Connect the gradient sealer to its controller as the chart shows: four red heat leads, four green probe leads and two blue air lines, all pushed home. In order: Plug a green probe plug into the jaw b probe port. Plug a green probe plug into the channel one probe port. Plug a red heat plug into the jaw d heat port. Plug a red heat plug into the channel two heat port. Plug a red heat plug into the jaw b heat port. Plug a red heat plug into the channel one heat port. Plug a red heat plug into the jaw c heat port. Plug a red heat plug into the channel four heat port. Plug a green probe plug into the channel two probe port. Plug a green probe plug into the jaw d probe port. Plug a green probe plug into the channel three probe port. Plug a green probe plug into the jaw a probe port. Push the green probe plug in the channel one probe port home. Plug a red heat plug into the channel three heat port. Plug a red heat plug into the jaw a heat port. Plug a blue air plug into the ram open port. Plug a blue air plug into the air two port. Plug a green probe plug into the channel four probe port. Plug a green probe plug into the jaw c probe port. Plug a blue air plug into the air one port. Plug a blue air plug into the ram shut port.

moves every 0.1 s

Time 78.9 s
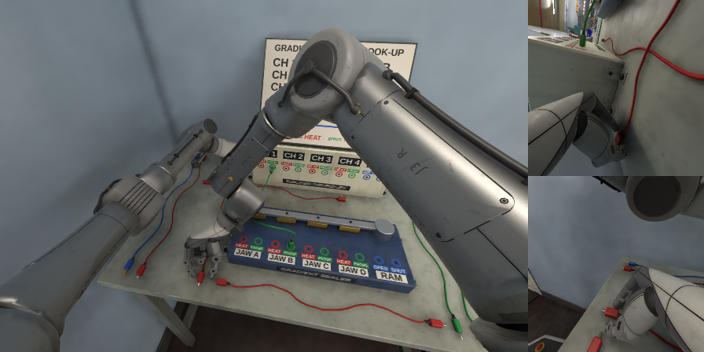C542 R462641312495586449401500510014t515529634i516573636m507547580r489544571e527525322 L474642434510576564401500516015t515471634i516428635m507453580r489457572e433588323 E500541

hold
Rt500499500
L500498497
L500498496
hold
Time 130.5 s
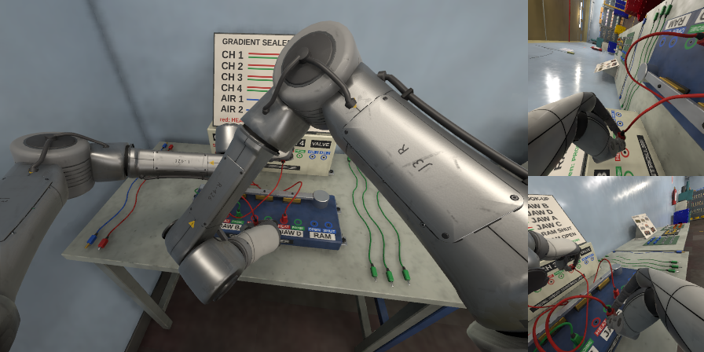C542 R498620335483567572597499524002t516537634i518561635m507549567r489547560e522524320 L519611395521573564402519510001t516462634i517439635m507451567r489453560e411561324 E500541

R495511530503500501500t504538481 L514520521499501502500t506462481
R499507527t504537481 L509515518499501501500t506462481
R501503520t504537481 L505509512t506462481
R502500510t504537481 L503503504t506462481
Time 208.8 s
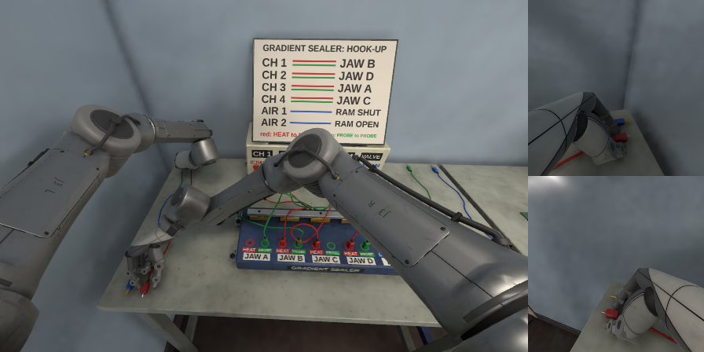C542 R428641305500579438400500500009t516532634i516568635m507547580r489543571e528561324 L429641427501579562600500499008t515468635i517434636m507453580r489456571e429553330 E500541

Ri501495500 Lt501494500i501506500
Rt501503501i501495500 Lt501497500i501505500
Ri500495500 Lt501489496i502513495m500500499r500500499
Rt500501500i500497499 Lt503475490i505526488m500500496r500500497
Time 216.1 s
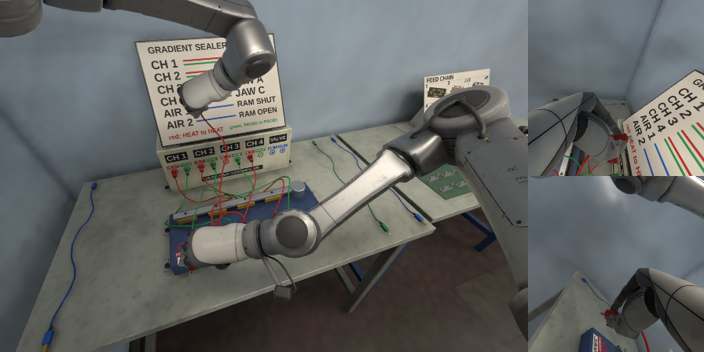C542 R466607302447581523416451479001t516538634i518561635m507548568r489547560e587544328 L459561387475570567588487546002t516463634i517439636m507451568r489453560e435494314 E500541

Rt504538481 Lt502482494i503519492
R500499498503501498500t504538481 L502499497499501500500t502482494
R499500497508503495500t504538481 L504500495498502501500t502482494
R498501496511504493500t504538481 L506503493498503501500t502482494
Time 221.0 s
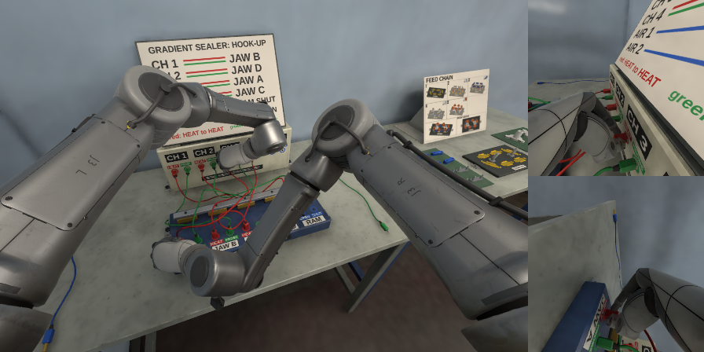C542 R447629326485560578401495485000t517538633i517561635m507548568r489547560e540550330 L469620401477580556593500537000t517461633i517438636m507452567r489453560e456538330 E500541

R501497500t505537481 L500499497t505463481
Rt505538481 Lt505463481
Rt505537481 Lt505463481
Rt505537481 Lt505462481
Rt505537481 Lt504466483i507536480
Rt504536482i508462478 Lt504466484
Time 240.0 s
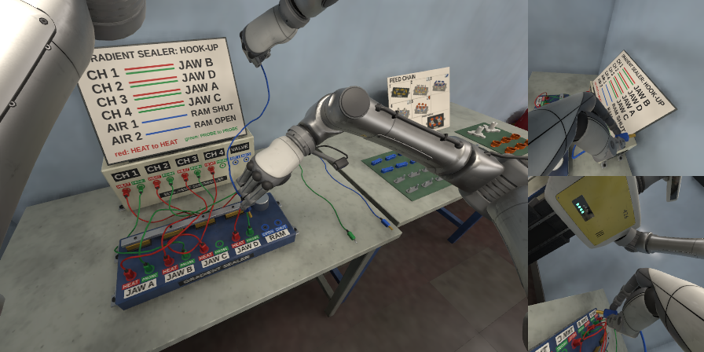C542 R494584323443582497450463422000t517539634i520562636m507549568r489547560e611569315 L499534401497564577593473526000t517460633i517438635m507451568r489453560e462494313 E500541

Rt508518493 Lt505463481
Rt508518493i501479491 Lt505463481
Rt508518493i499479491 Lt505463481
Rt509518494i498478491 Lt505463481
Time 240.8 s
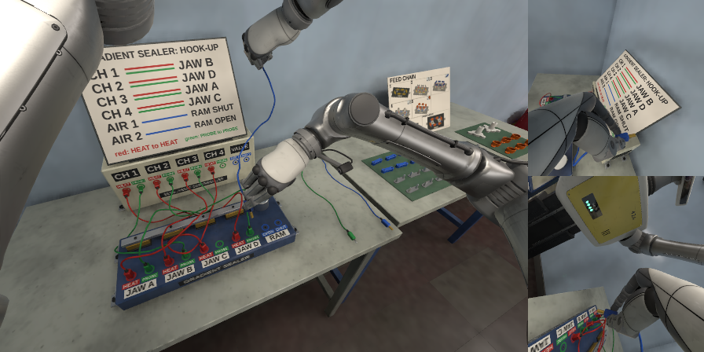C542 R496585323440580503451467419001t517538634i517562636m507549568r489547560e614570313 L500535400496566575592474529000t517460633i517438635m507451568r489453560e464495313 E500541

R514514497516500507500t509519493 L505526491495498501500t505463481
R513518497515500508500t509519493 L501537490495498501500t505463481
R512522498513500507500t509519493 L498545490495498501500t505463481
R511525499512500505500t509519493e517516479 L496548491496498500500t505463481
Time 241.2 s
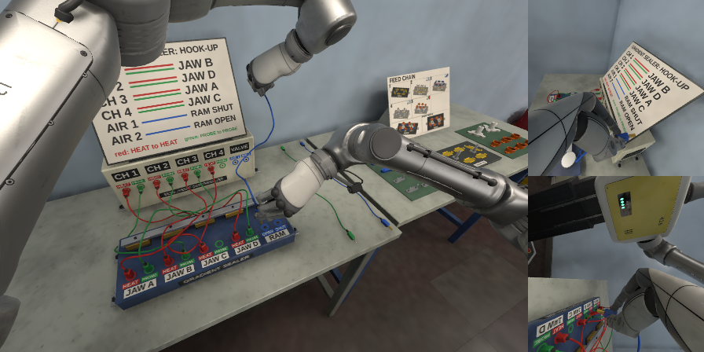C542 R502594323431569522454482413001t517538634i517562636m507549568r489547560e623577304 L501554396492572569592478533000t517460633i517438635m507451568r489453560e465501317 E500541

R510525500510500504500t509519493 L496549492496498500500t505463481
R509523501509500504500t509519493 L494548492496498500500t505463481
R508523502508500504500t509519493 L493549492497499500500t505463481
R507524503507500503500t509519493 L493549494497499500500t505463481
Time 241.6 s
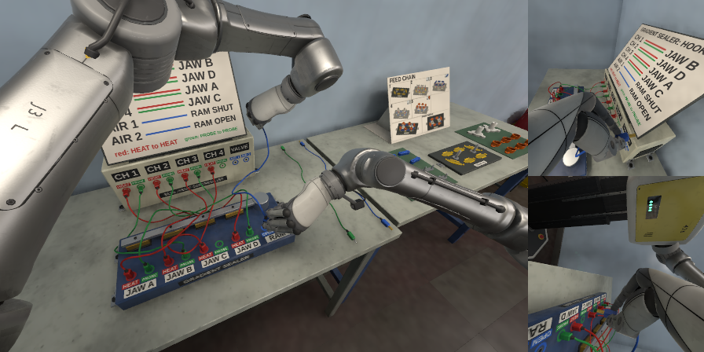C542 R506603325427562529455490411001t517538634i517562636m507549568r489547560e628584295 L499573394490574566591480536000t517460633i517438635m507451568r489453560e463511322 E500541

R505524504506500503500t509519493 L492549495t505463481
R504524506506500502500t509519493 L492548496498499500500t505463481
R503523508505500502500t509519493e500512492 L491548498498499500500t505463481
R501522511505501502500t509519493 L490549499498499500500t505463481
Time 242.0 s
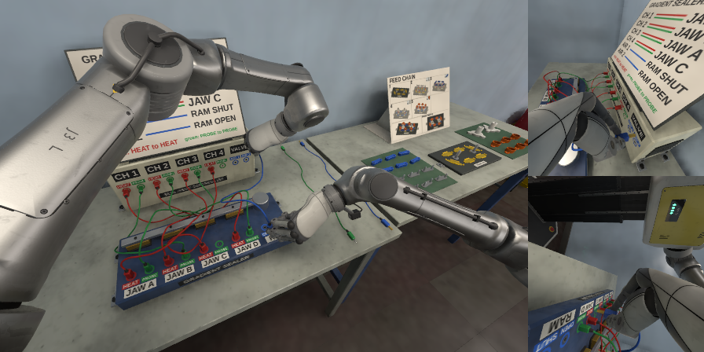C542 R508615329424555535456496410001t517539634i517562636m507549568r489547560e629591290 L496598393489576563590481539000t517460633i517438635m507451568r489453560e462522326 E500541

R499521513505501502500t509519493 L490547501498500500500t505463481
R497520516503500501500t509521492i504479491 L489542504t505463481
R495517520502500500500t509521492 L489537506499500500500t505463481
R492512522502500500500t509520492 L490528509t505463481
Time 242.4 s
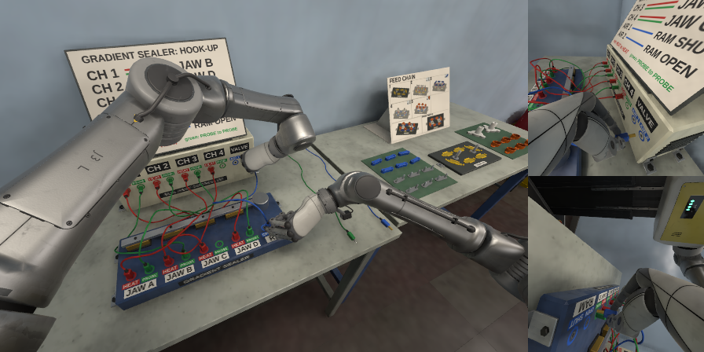C542 R507623337423552537456499410000t517539634i518562636m507549568r489547560e625597290 L492617395488578562590483539000t517460633i517438635m507451568r489453560e462535328 E500541

R491507521t509524490i504474488 L491519510t505463481
R494503512501501500500t509523491i503475489 L495509506500500500500t505463481
Rt509519493i503479491 L498502500t505463481
Rt509518494 Lt505463481
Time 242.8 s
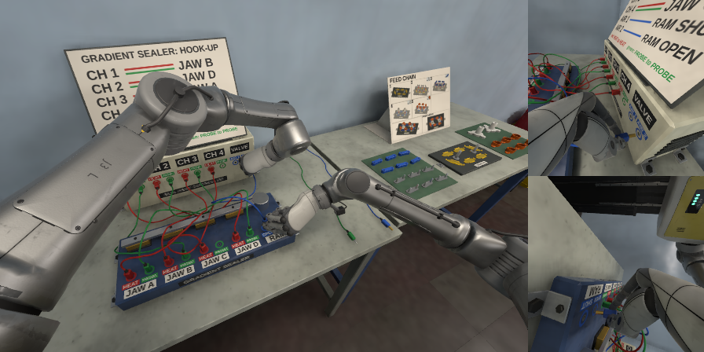C542 R505625341423551538456500410000t517539634i522562636m507549568r489547560e622599293 L490621397488578562590483539000t517460633i517438635m507451568r489453560e463540329 E500541

Rt509518494 Lt505463481
R499499500t510518493i499478490 Lt505463481
Rt510518493 Lt505463481
Rt510519493i499479491 L498499500t505463481
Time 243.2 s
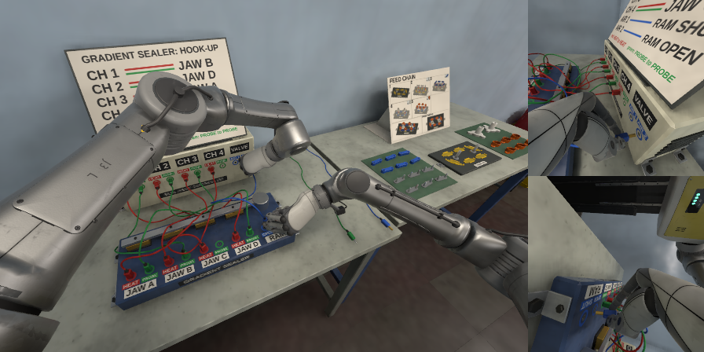C542 R505625342423552538455500411001t517538634i521561636m507549568r489547560e622598293 L490621398488578562590483539000t517460633i517438635m507451568r489453560e463540329 E500541

Rt510519493i500480491 L498499500t505463481
Rt510519493 Lt505463481i508538477
Rt510519493 Lt505463481
Rt509519494i503481493 Lt505463481
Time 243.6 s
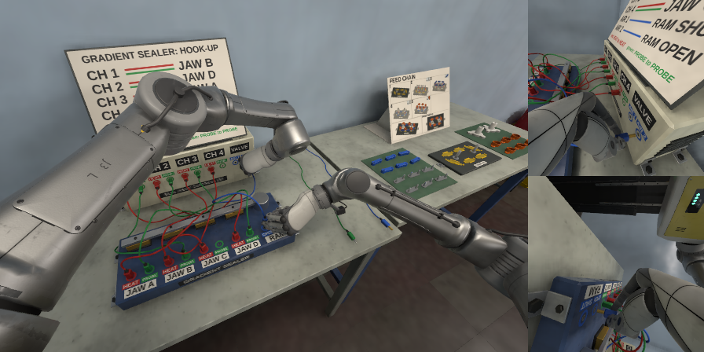C542 R505625342423552538455500411001t517538634i517561636m507549568r489547560e621598293 L490621398488578562590483539000t517460633i518438635m507451568r489453560e463540329 E500541

Rt509519494 Lt505463481
R499500499499500501500t509519494 L499499501500498500500t505463481
R499500499497500503500t510518493 L499499504498495499500t505463481
R499502499496500504500t510518494i504480492 L499499505498494499500t505463481
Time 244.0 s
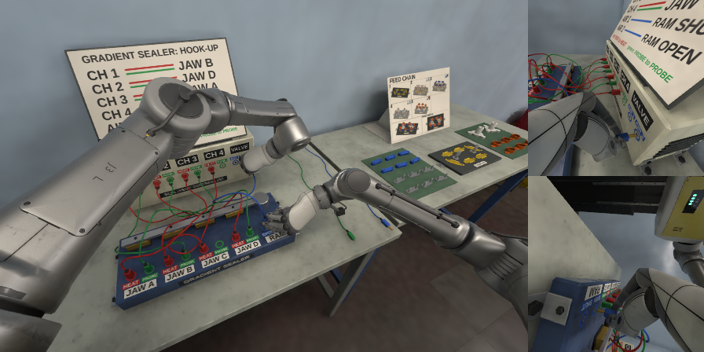C542 R505625342422550537455496411000t517539634i517563636m507549568r489547560e621599293 L490621399486579559588483544000t517460633i518438635m507451568r489453560e464542329 E500541

R499504499t510517494 L498499504499497499500t505463481
R499505499t509517494 L497499504t505463481
R498504499t509517493i502479491 L495499504t505463481
R497504500t510517494 L496500504t505463481
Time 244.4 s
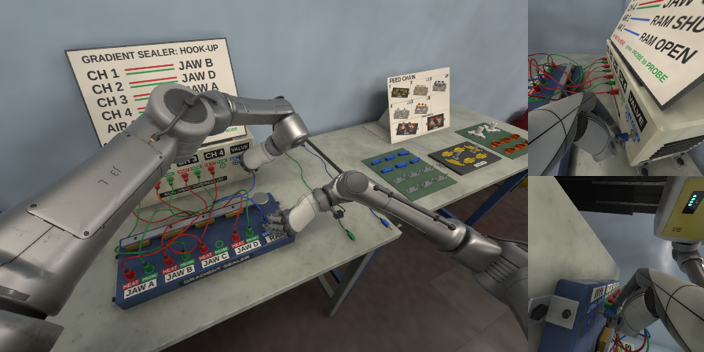C542 R505627342421550536455494411001t517538634i517561636m507549568r489547560e620602292 L489621402485580559587483545000t517460633i518438635m507451568r489453560e465544329 E500541

R498505500t510518494 L496500505t505463481
R499506500t510521492e498501502 L496500505t505463481
R499507500t510525490i505476489e498501502 L496500505t505463481
R498507500t510529487i506472486 L495500507t505463481
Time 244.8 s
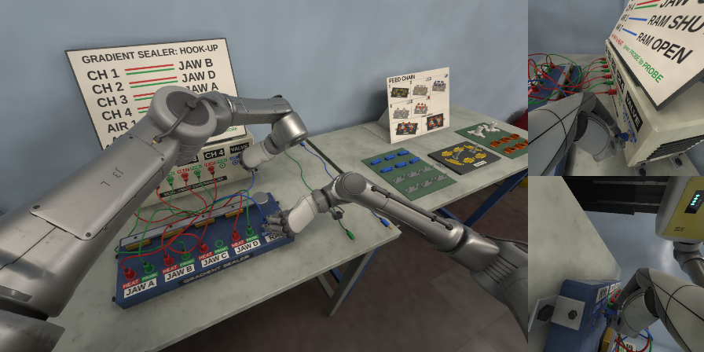C542 R505629343421549536455495411000t517539634i517561636m507549568r489547560e620602293 L488620404485580558587483545000t517460633i517438635m507451568r489453560e466545329 E500541

R498508499t510532485i507468484 L495501508t505464481
R498509499499501499500t511536483i508465481 L495501509501500501500t505464481
R498510499499503499500t511539480i509462478 L495501509500500504500t505464481
R498508499t511539479 L495500509500500503500t505464481
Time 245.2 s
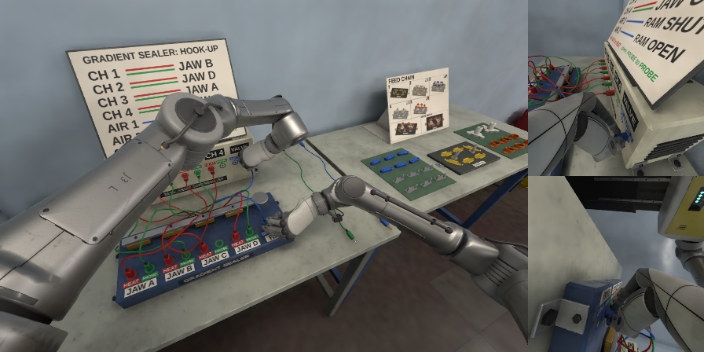C542 R505630343422550538453495412000t517539634i517561636m507549568r489547560e620603292 L488621405483580558588485546000t517459633i517437635m507451568r489453560e468547329 E500541

R498508500499499500500t511539479 L494501508501500499500t504463481i508538478
R498507501499497499500t505539480i509461477 L493501508502500497500t504464481
Rt505538480 L493501508502500498500t504464481
R497507500499499499500t505538480i509460476 Lt504464481
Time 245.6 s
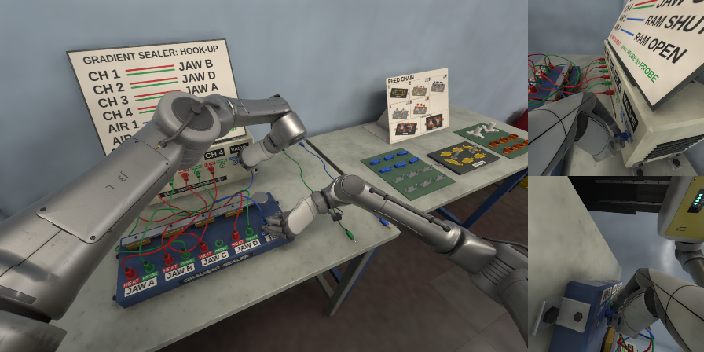C541 R505631344421549537455495411000t517539634i517561636m507549568r489547560e619603293 L488621406485580558587483545000t517459633i517437635m507451568r489453560e467547330 E500541

Rt505538480 Lt504464481
Rt505538480 Lt504464481
R498505500t505538480 L495500505t504464481
R499501499t505538480 L497500501t504464481
R499498499t505538480 L498499498t504464481
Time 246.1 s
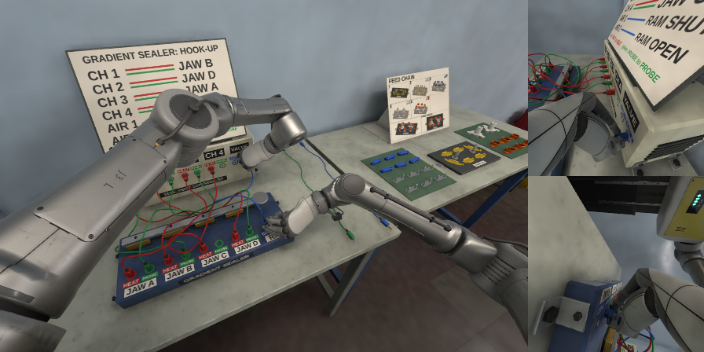C542 R505630343421550536455495411000t517539633i517561636m507549568r489547560e619603293 L488621405485580559587483545000t517459633i517437635m507451568r489453560e466546329 E500541

R499497499t505538480 L499499497t504464481
Rt505538480 Lt505464481
Rt505538480 Lt505464481
Rt505538480 Lt505464481
Rt505538480 Lt505464481
Rt505538480 Lt505464481
Rt505538480 Lt505464481
Rt505538480 L499499497t505464481
Rt505538480 Lt505464481
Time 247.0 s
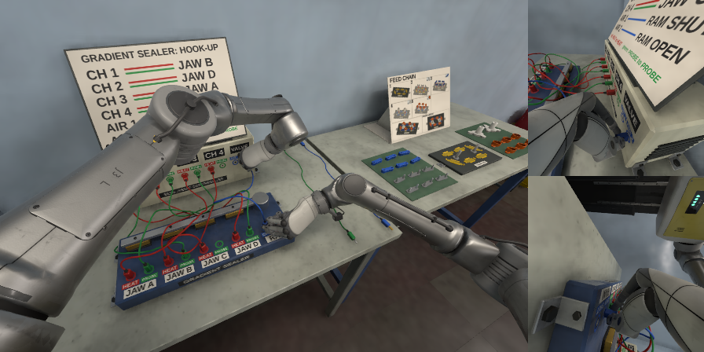C542 R505630342421550536456494411000t517539633i517561636m507549568r489547560e620602291 L488620403485579559587483545000t517459633i517437635m507451568r489453560e466545328 E500541

Rt505538480 L500499496t505464481
Rt505538480 Lt505464481
Rt505538480 Lt505464481
Rt505538480 Lt505464481
Rt503530487i506469484 L499499497t503472487i505530485
R499500498t501511497i502489496 L499499498t501490497i502511497
R499501498t500499500i500501500 L498498500t500501500i499500500
R499502499 Li499500500
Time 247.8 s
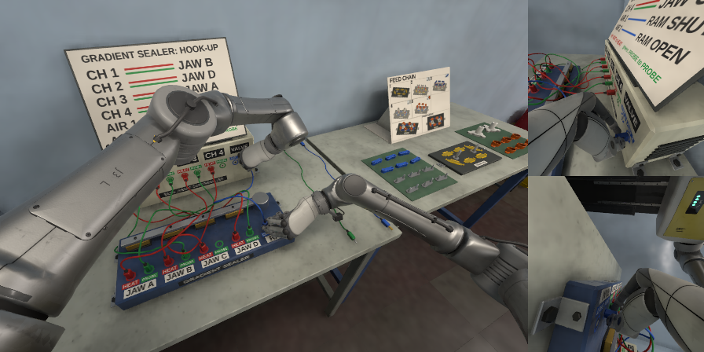C542 R505630342421550536455494411002t516538634i517562636m507549568r489547560e620602291 L488620404485579559587483545000t517460633i518436636m507451568r489453560e466545328 E500541

Ri500501500 Li500500499
Rt500500499 Lt500500499i500500499
Rt500498499i500502499 Lt500502499i500498499
Rt499494500i499507499m500499503r500498503 Lt499508500i500494500m500501503r500501503
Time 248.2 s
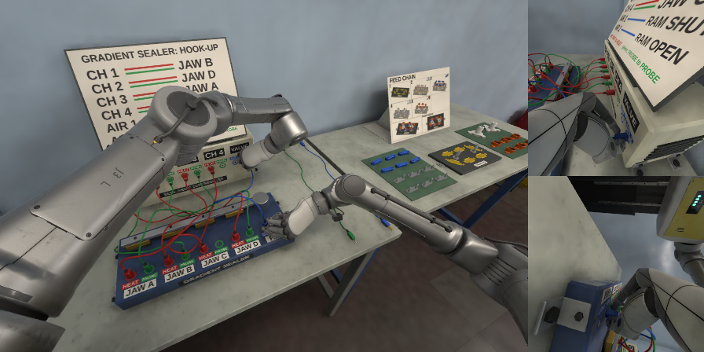C542 R505631342421550536456494411004t516536633i517564636m507549568r489547560e620603291 L488620404485579559587483545003t517462633i517434635m507451568r489453560e466545328 E500541

R499498498t498491500i498510499m500499504r500497507 Lt498510501i499492500m500500505r500503506
R501494498t499494501i499507500m500499508r500497507 L500496494t499507501i499495500m500501508r500503507
R504488498m499499504r500499506 L500492489i499499500r500502507
R506481498499501500500i500499500r500499504 L499487485500501500500m499499504r500501505
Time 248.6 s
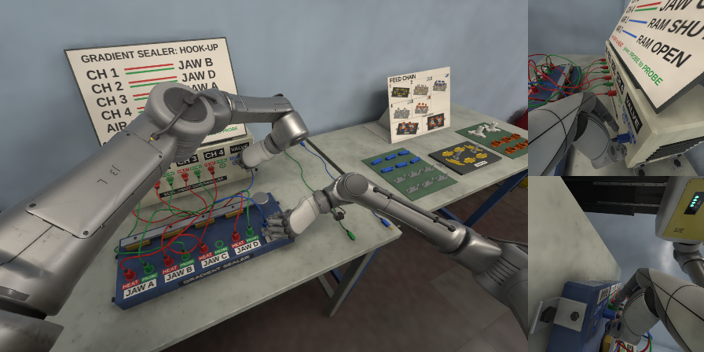C542 R506628341421550536455494411016t515528634i516573635m507547575r489544568e621602291 L488619402485579559588483545015t515471634i516427635m507453575r489456568e465543328 E500541

R508475499i500499500m500500502r500500503e509486502 L497482482500502499500m499500502
R511468502498502501500e510482504 L491477478499503499500m500500502r500500502
R512462506496503501500r500500501e510481504 L486472476498505500500m500500502
R512459510494505501500m500500502e508481505 L480470476498506500500m500500502
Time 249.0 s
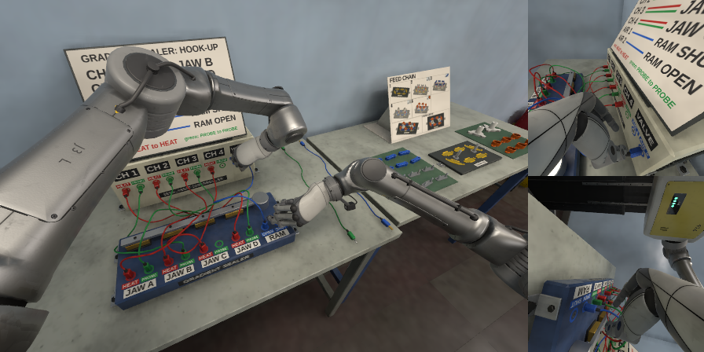C542 R511615343422551537452491413015t515529634i516573635m507547576r489544571e626594292 L485609393489579560590483540015t515471634i516427635m507453578r489457571e454529329 E500541

R512459512493506502500m499500502e506481505 L476469476498508499500m500500502
R512460515491507502500m499500502 L473470477497510499500
R512461517490508502500m500500502 L472470478496511500500
R511465516489509503500m500500502 L473473480496512500500m500500501
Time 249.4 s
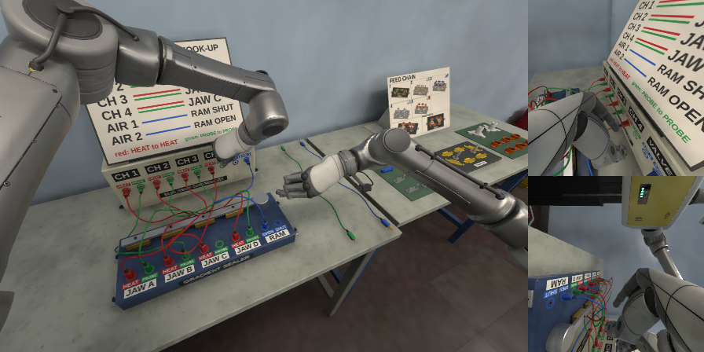C542 R517598350425554538444478420015t515529634i516573635m507547578r489543571e629585293 L475597384498581558595483527014t515471634i516428635m507453579r489457571e437514325 E500541

R510469516489510503500m500500502 L475476481497513500500
R508475515489510503500e504486503 L479481483497514500500e467479484
R507480514489510503500 L483484484497514499500
R507484512489510502500 L487488485497514499500
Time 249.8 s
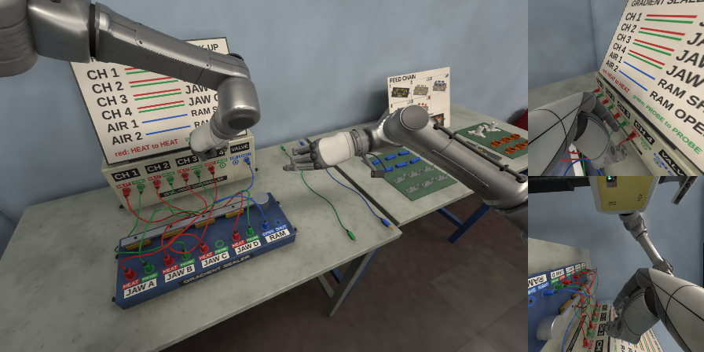C542 R522587357429558539434463435015t515529634i516573635m507547580r489543571e632579294 L467588376511583554598483507014t515471634i516428635m507453580r489457571e421504317 E500541

R505488510489510502500 L490491486496514500500
R504491509488511503500 L493494487496515500500
R504494508488511503500 L497496487497515499500
R503497505492507502500 L498498491498509499500
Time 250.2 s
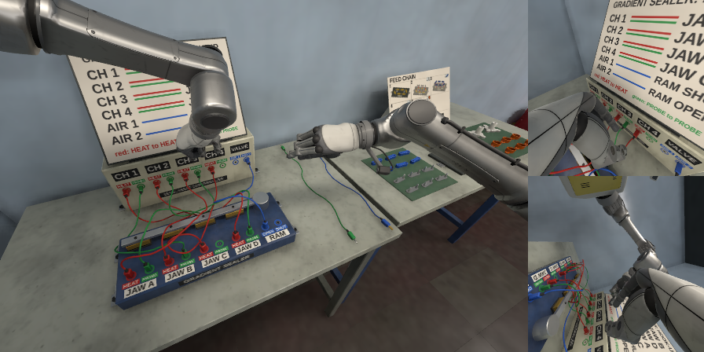C542 R524583362433563539427450454015t515529634i516573635m507547580r489543571e634575293 L465586370523586546597482486014t515471634i516428635m507453580r489457571e411500312 E500541

L499499496
hold
R499499499
hold
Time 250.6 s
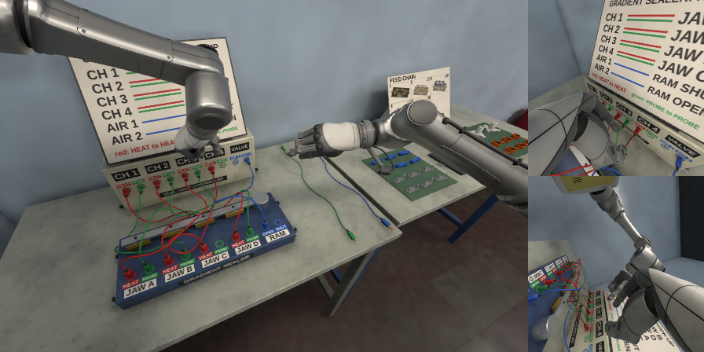C542 R525583362433563539426448457015t515529634i516573635m507547580r489543571e634575293 L465586370524586545597482484014t515471634i516428635m507453580r489457571e409500311 E500541

hold
hold
R499499498
L499499499
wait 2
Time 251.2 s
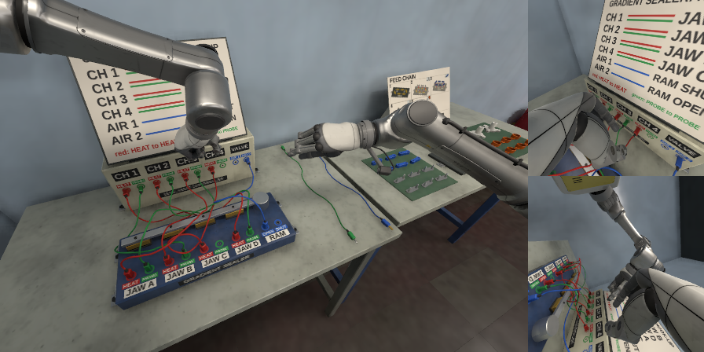C542 R524583362433563539426448457015t515529634i516573635m507547580r489543571e634575293 L465586370524586545597482484014t515471634i516428635m507453580r489457571e409500311 E500541

B500498501
B500493505
B499487511
R501499499 B499480516
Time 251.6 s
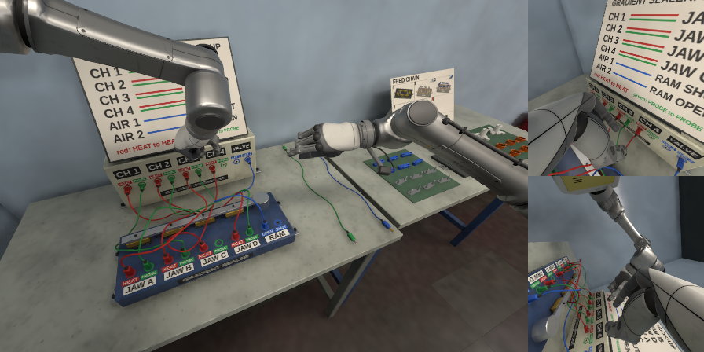C542 R525583362433563539426448457015t515529634i516573635m507547580r489543571e635575292 L465586370524586545597481484014t515471634i516428635m507453580r489457571e410500312 E500541

B499472521
B498465527
B498459532
B498454537
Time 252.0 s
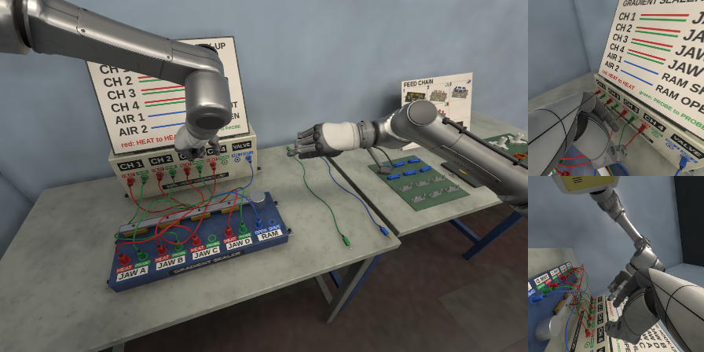C542 R524583362433563539426448457015t515529634i516573635m507547580r489543571e633575291 L465586370524586545597481484014t515471634i516428635m507453580r489457571e409500313 E500541

B499449541
B499444544
B498440547
B498437550
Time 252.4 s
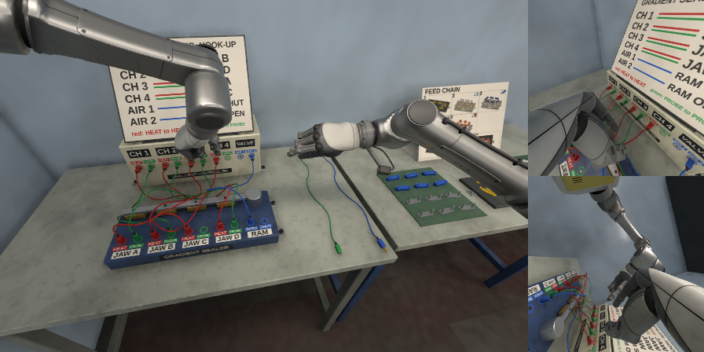C542 R524583362433563539426448457015t515529634i516573635m507547580r489543571e633575291 L465586370524586545597481484014t515471634i516428635m507453580r489457571e408500313 E500541

B499434552
B499432554
B499431555
B499430555
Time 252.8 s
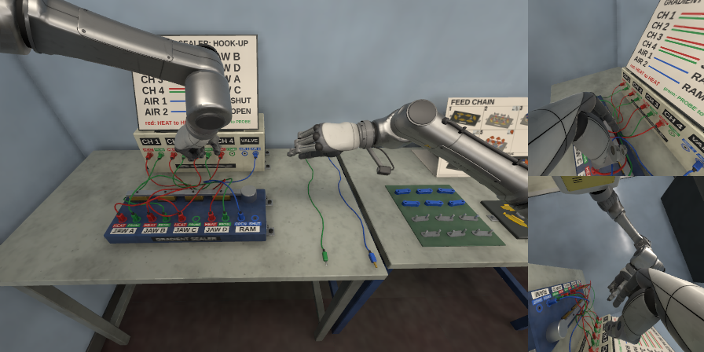C542 R524583362433563539426448457015t515529634i516573635m507547580r489543571e632575290 L465586370524586545597481484014t515471634i516428635m507453580r489457571e408500314 E500541

B499431555
B499432554
B498434552
B498436550
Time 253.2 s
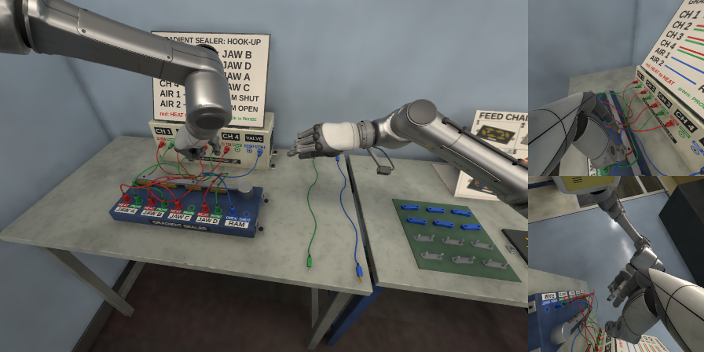C542 R524583362433563539426448457015t515529634i516573635m507547580r489543571e632575291 L465586370524586545597482484014t515471634i516428635m507453580r489457571e408500313 E500541

B499440548
B499444545
B498448541
B498454536
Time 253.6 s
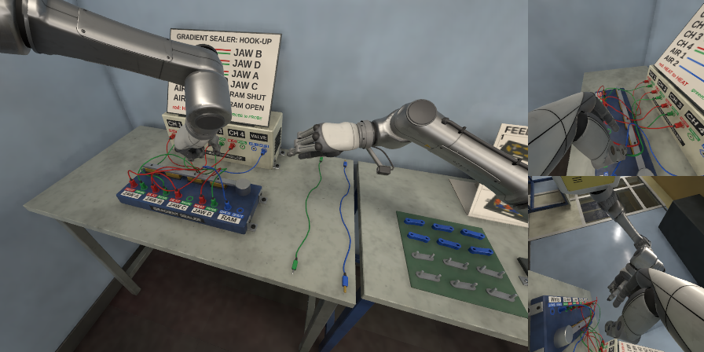C542 R524583362433563539426448457015t515529634i516573635m507547580r489543571e632575291 L465586370524586545597482484014t515471634i516428635m507453580r489457571e408500312 E500541

B499460532
B499466527
B498472522
B499479516
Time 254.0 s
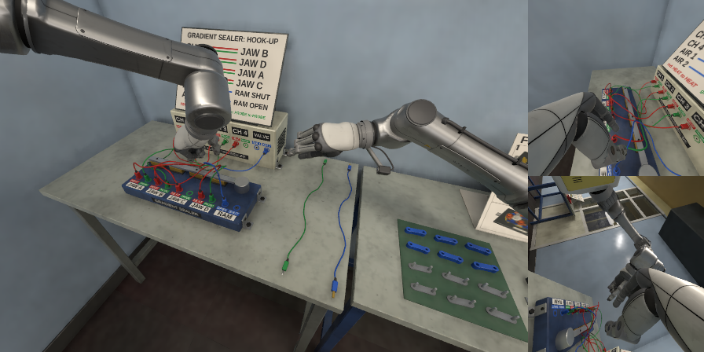C542 R524583362433563539426448457015t515529634i516573635m507547580r489543571e633575292 L464586370524586545597482484014t515471634i516428635m507453580r489457571e408500311 E500541

B500486511
B500494505
hold
hold
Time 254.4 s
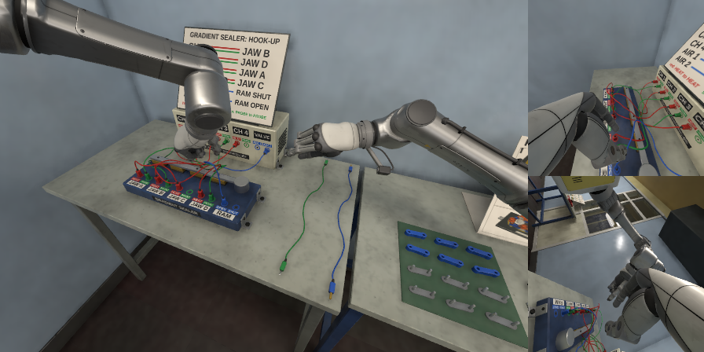C542 R524583362433563539426448457015t515529634i516573635m507547580r489543571e634575293 L465586370524586545597481484014t515471634i516428635m507453580r489457571e409500311 E500541

hold
hold
hold
hold
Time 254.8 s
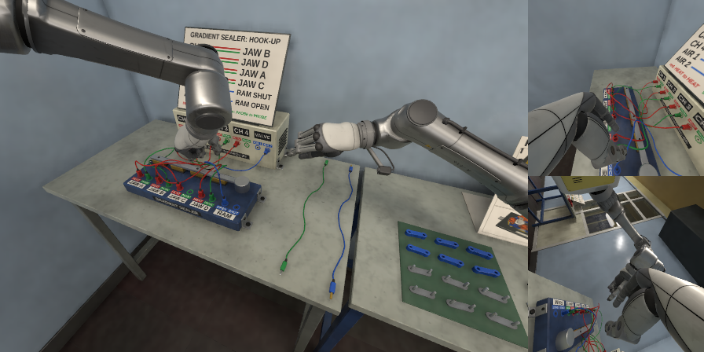C542 R524583362433563539426448457015t515529634i516573635m507547580r489543571e634575293 L465586370524586545597482484014t515471634i516428635m507453580r489457571e409500311 E500541

hold
R502499505500505497500 L501499496495502502500
R506500513500511494500 L503500492489503505500
R510502518500514492500 L507501489486504506500
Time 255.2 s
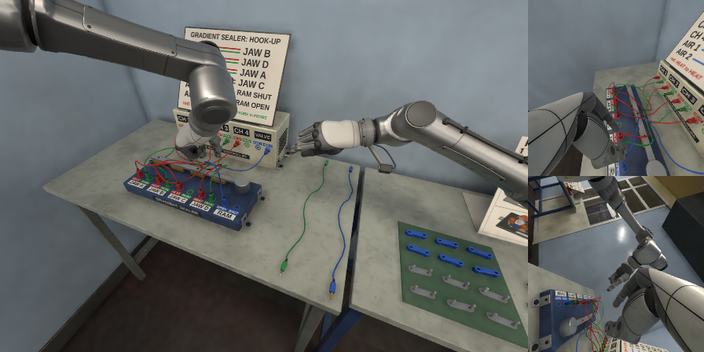C542 R527583366441567545419453465015t515529634i516573635m507547580r489543571e636571292 L466586367521591535597484483014t515471634i516428635m507453580r489457571e411500312 E500541

R512503521499516491500 L510503488485504507500
R514504523499517490500 L512505486484504507500
R515506525500517490500 L514507484484505507500
R516508527500516491500e498476505 L516509483484505507500
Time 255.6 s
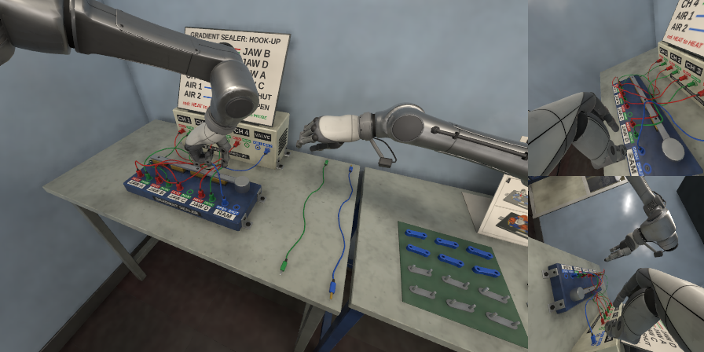C542 R534587378463575556407465487015t515529634i516573635m507547580r489543571e637558293 L472589360512599511597490479014t515471634i516428635m507453580r489457571e419502316 E500541

R517510529500516491500 L519511481484504507500
R519513532501517491500 L523514478485504507500
R520517534501517491500 L526517476485505507500
R520520536500516491500 L529518474485505506500
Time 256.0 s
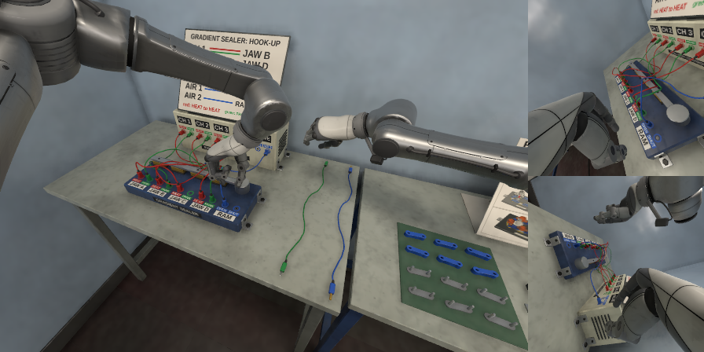C542 R543595393487578561403477510015t515529634i516573635m507547580r489543571e635557296 L482597350501599487596496474014t515471634i516428635m507453580r489457571e432508322 E500541

R521523537500516490500 L531521472484504506500
R522524537501516491500 L531523472485504506500
R522526537501515492500 L532525471487504506500e546522505
R522528536501513492500 L533527471488503505500e550518500
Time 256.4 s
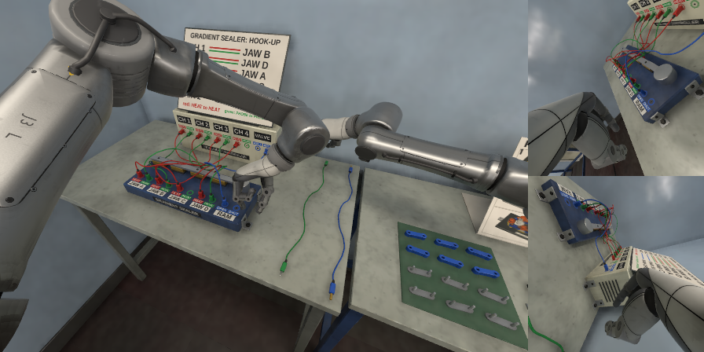C542 R553604407508579561405487528015t515529634i516573635m507547580r489543571e628564302 L494606338491594468595498470014t515471634i516428635m507453580r489457571e451517325 E500541

R521530535501512492500 L533528472489503504500
R520531533500511493500e475517518 L532530473490503504500
R518534531500510494500e475516516 L529532474491502503500
R516535528501509495500 L526533477493502502500
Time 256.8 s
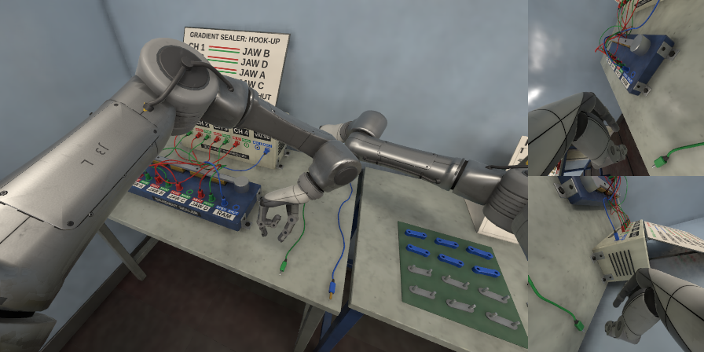C542 R562618422524578557410497543015t515529634i516573635m507547580r489543571e618571309 L508618326483587454594500466014t515471634i516428635m507453580r489457571e469529326 E500541

R514535522501507496500 L523533480494502502500
R510532514501504497500 L516531485496501501500
R506528508501503498500 L509527490
R502516503 L503516495500500500500
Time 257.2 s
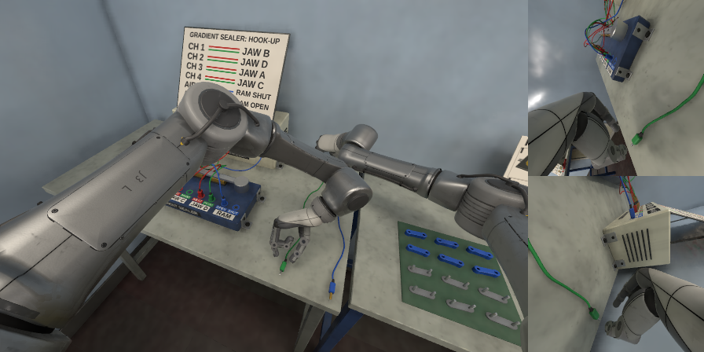C542 R567632430531577555413500550015t515529634i516573635m507547580r489543571e610579312 L516632320480584449593500464014t515471634i516428635m507453580r489457571e479542324 E500541

hold
R499499498
L499499499500500499500
hold
